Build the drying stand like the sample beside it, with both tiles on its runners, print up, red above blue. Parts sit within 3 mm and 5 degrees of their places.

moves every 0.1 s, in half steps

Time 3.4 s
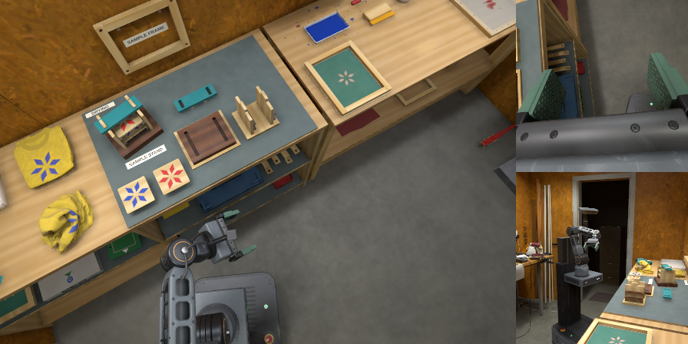C570 R482715287572557538545503411094e458682184

hold
B500500497
B502500490
B504500480
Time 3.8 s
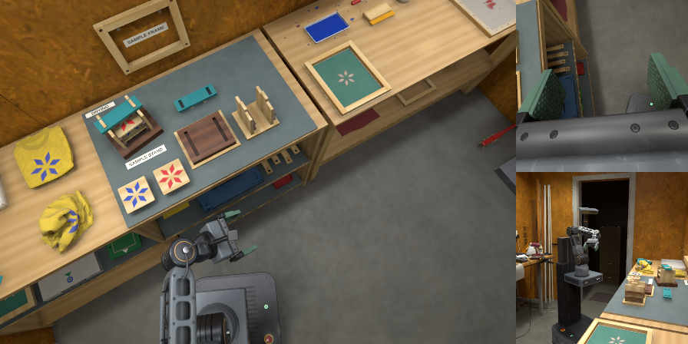C570 R484715287573557537544503410094e458682184

B505500469
B506500460
R502500500 B508500452
B510500444
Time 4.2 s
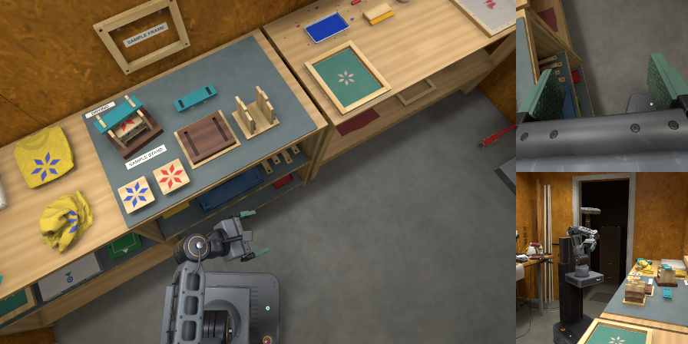C570 R492715286576557529534503406094e455682187

B512499437
B512499430
R502500500 B513499426
B514499422
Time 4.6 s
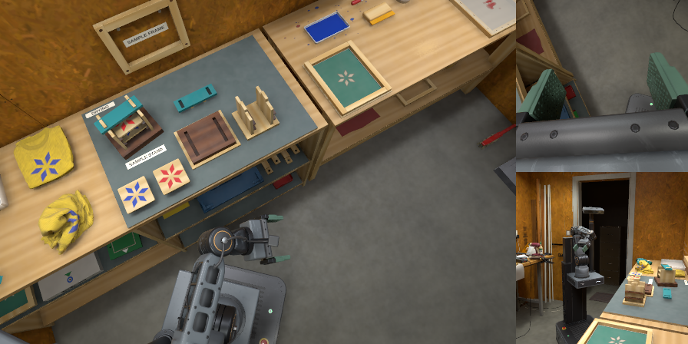C570 R510715281581557511512503401094e452682192

B514499419
B514499417
B515499417
B515499418
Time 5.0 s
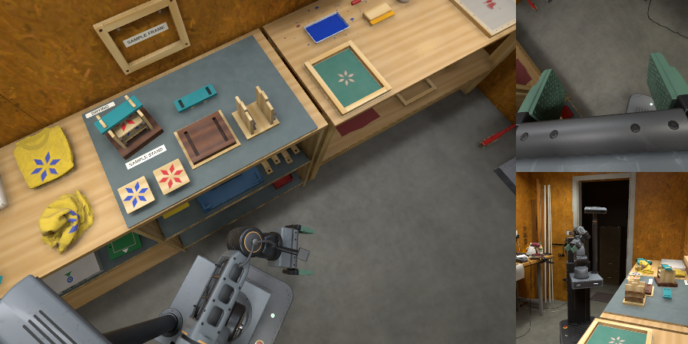C570 R526715272582557494490503400094e450682199

B514499420
B513499424
B513499428
B512499434
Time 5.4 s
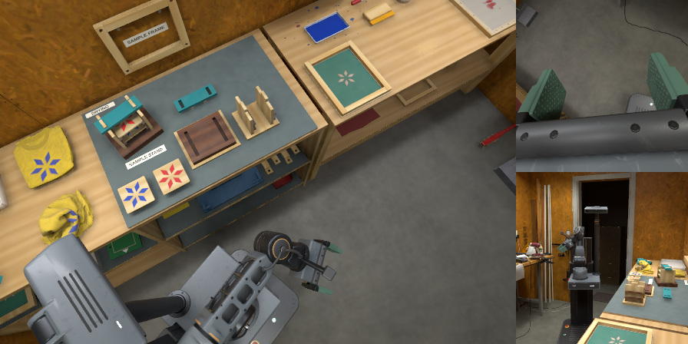C570 R541715259577557473466503406094e449682206

B510499440
B509499448
R498500500 B508499457
B506499466
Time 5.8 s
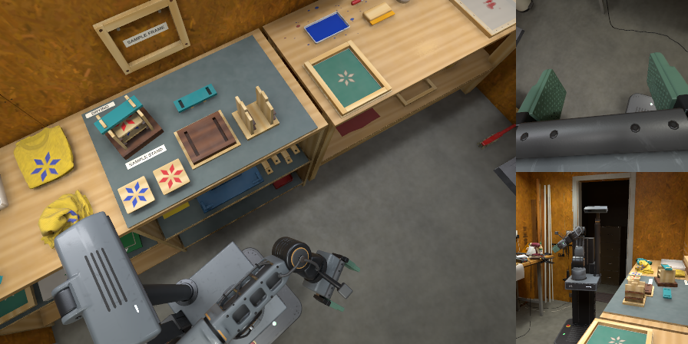C570 R549716249573558462452503412094e450682211

B504499476
B503500485
R500500502
B505500499
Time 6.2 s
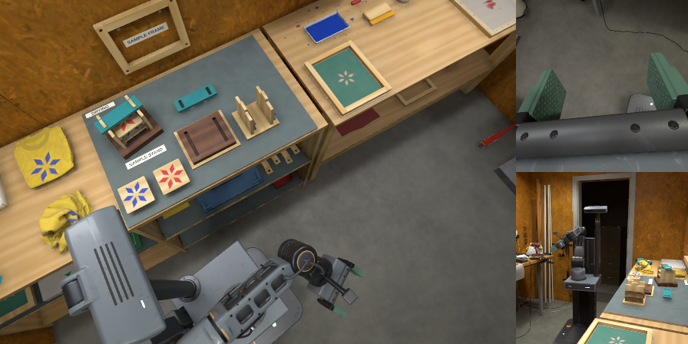C570 R550716247571557459449503414094e451682213

B514500501
R502500501 B524500500
B533500501
B542500501
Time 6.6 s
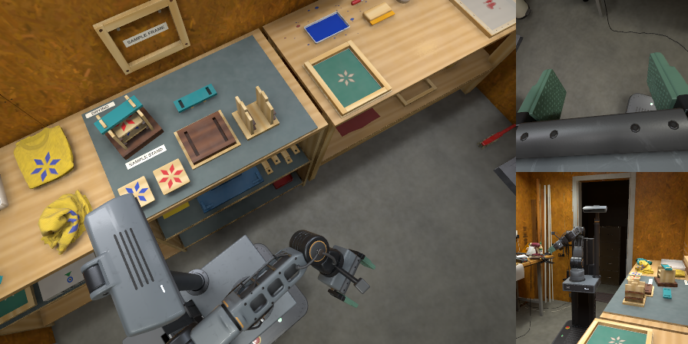C570 R559715253571557459449503414094e458682218

B550500501
B556500500
B561500500
B566500499
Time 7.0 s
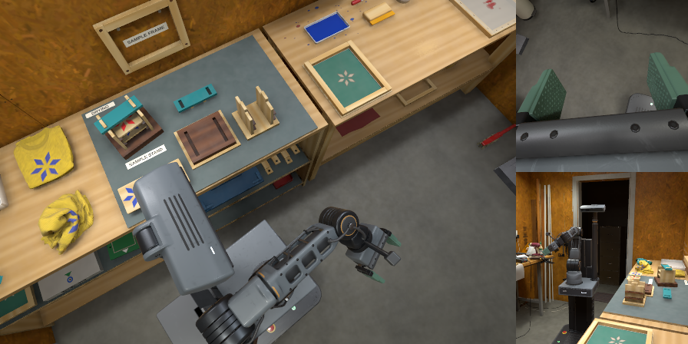C570 R576715266571557459449503414094e476682232

B569500499
B570500499
B571500499
B569500499
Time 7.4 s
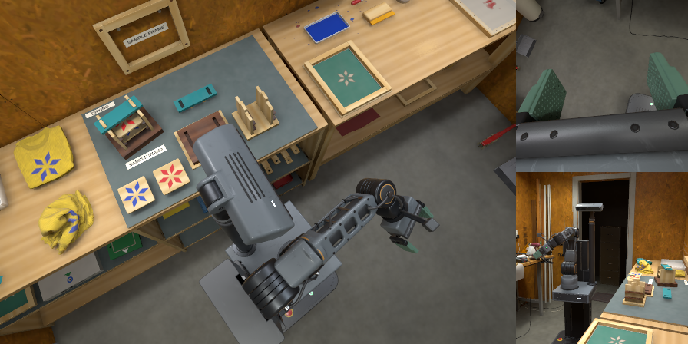C570 R603715287571557459448503414094e500682250

B566500499
B562500499
B558500499
B551500499
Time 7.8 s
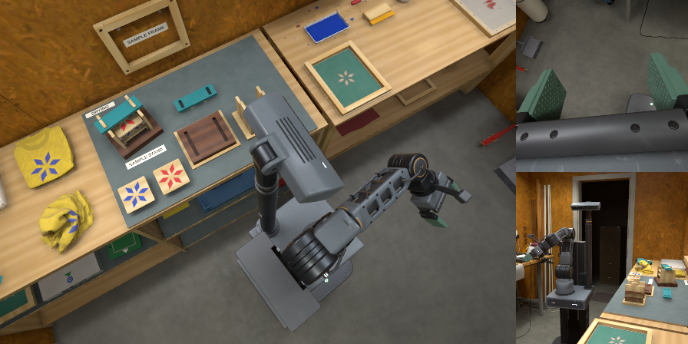C570 R622716300571558459448502415094e522682267

B544500499
B535500499
B526500500
B517500500
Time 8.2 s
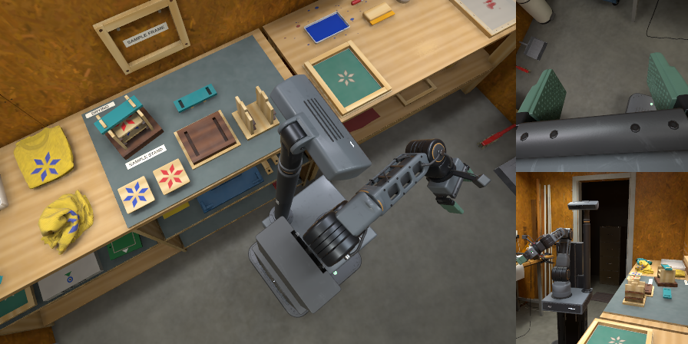C570 R635715310571557459448503415094e534682276

hold
B502500503
B501500509
B503500518
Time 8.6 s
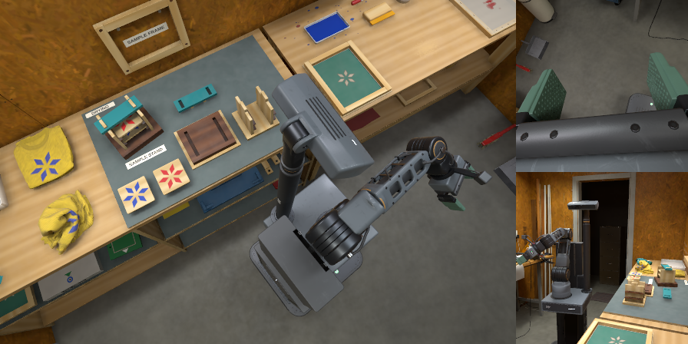C570 R636715313571557460449503414094e536682277

B504500527
B505500535
B506500542
R500500502 B507500549
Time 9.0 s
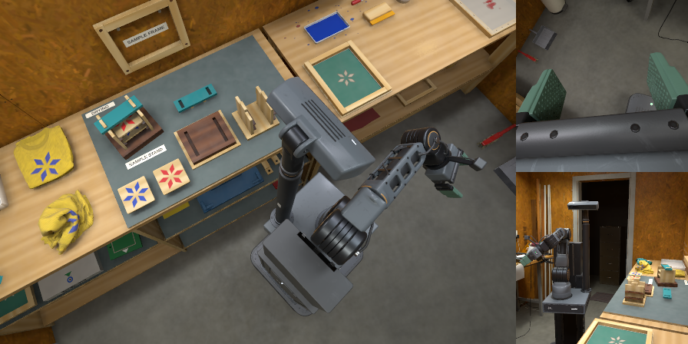C570 R634715323575557468459503409094e539682277

B508500555
B509500561
B510500566
B511500572
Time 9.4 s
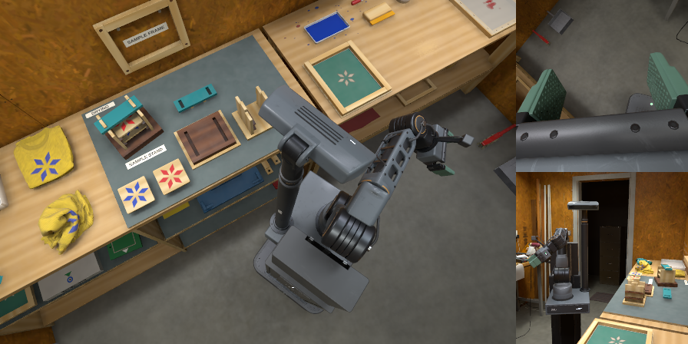C570 R630715341580557482476503403094e544682278

R498500500 B512501576
B512501581
B512501583
B513501584
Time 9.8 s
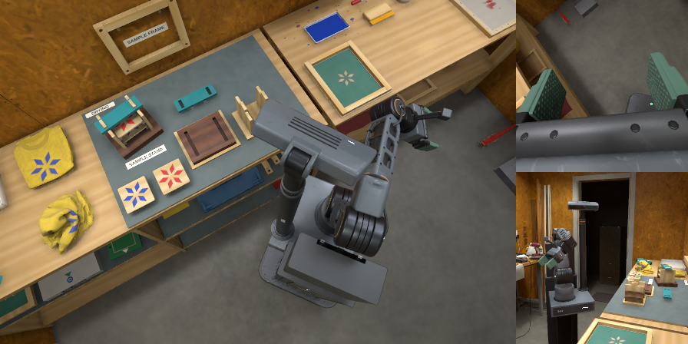C570 R621715359582557499497503400094e551682281

B513501586
B513501586
B513501586
B513501585
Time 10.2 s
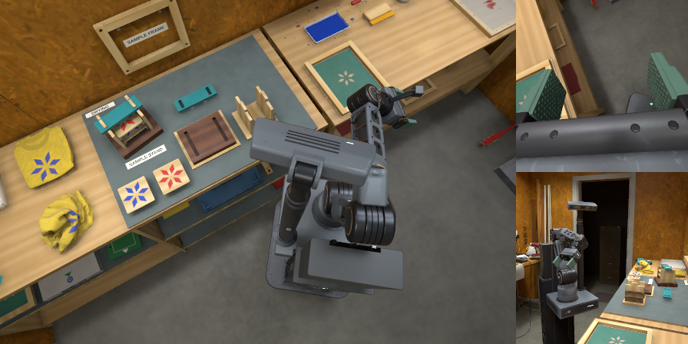C570 R603715381579557522525503403094e557682285

B513501583
B512501579
B511501576
B511501572
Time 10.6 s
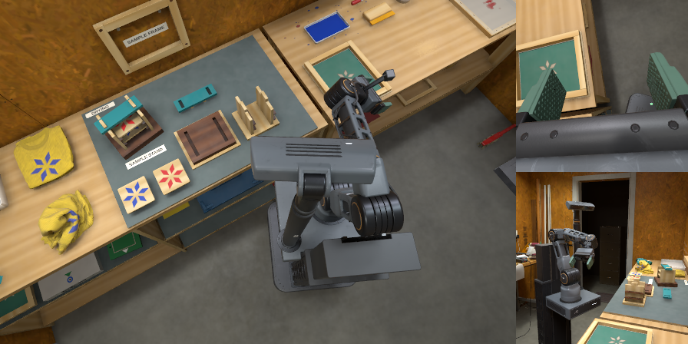C570 R584715394572557539547503412094e562682291

B511501568
B510501562
B508500556
B507500549
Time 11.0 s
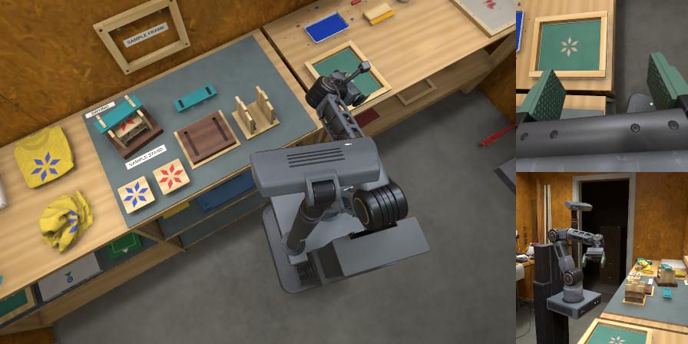C570 R568715401563557552562503421094e564682296

B506500542
B506500535
R502500500 B505500527
B503500519
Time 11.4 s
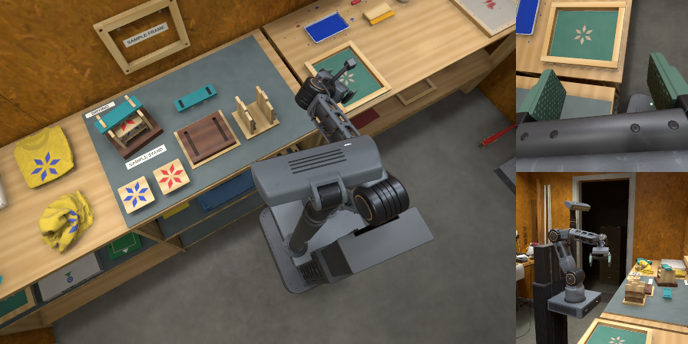C570 R559715404558557558569503428094e565682299

B501500511
R502500500
hold
hold
hold
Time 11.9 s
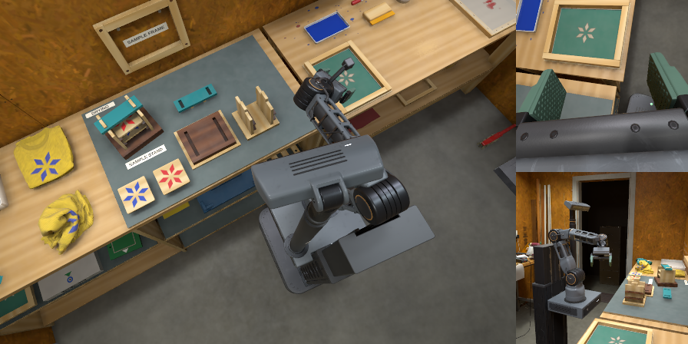C570 R557716404557557558570503429094e566682299

R476504504502486500460 B500500500
R450510506506470499460
R422518508510454498460
R400524511510444498500
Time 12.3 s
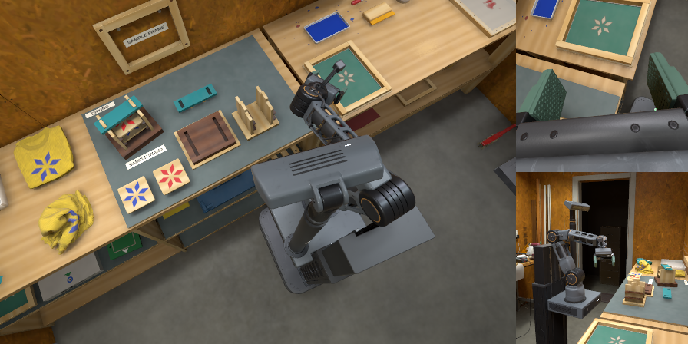C570 R551717405549555568580504440094e570683299

R388528512508438498460
R383530509506438499460
R384530506503442497460
R384532506499446496500
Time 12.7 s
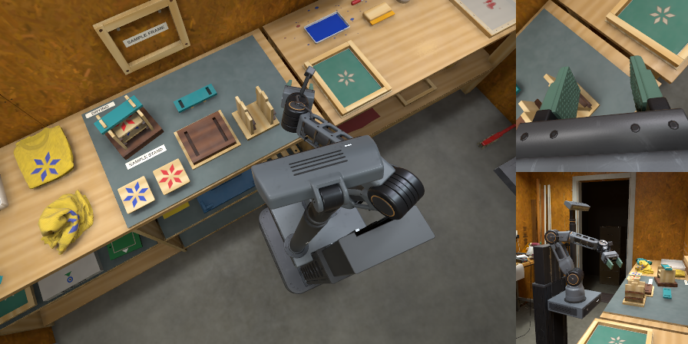C570 R524724407512550586599504484054e575682304

R384536504497448497500
R386538504497450497500
R388542504495452497500
R390544503493454497500
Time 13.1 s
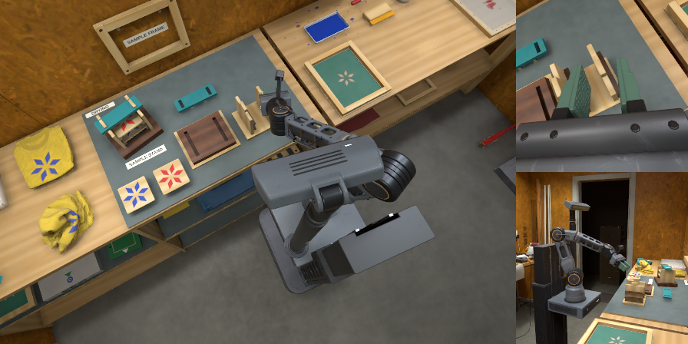C570 R500732408483552584598501520032e569678314

R400548503491458496500
R414550500491464496500
R438544500491474496500
R465536500493482497500
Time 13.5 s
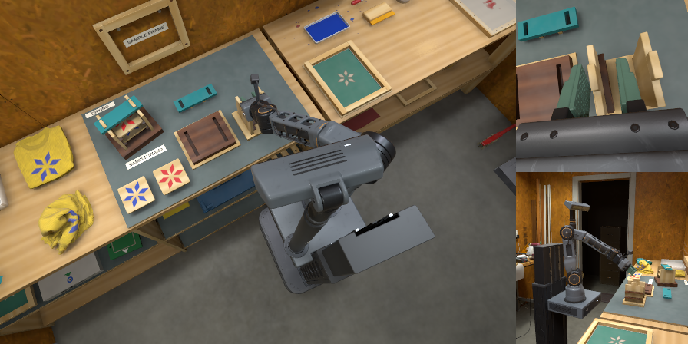C570 R483740407465557574591500542032e558675323

R484524502496490499500
R494516501496494499500
R498508500
hold
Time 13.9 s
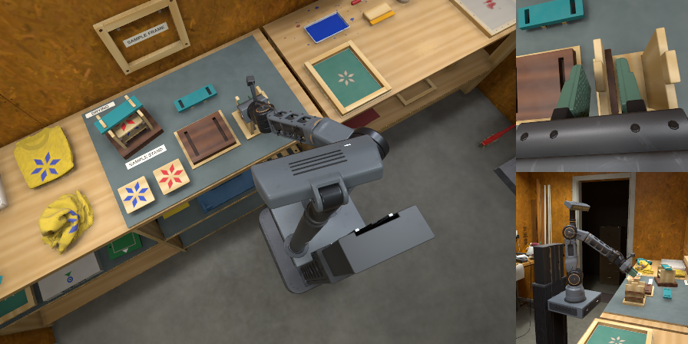C570 R479745408461560570587500549032e556674325

hold
R492516500
R486532501
R488544503
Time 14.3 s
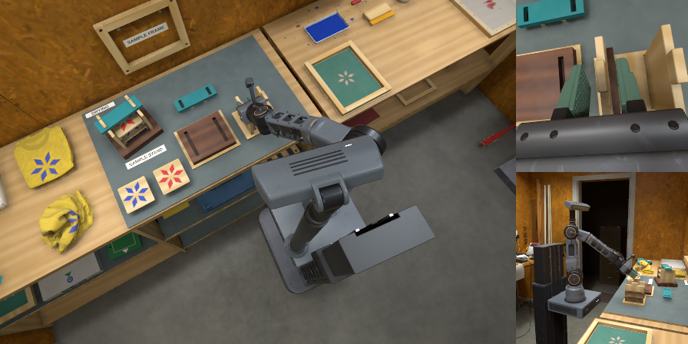C570 R478748408461560570587500549032e553674328

R495546503
R499540502
R497528505500502500468
R499518504
